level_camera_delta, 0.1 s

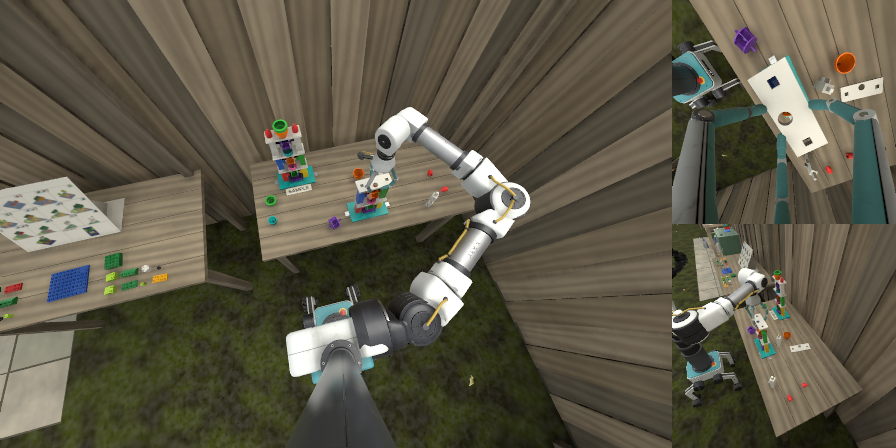R 164 816 485, 0 100 0, 69 0 73, 62, tips 0 -35 198, 41 24 200, -27 12 198. Base. Camera 1082, 0 93 36, 100 0 0

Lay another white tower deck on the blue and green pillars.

R501502500501501500485t500511498i474482495m514499497
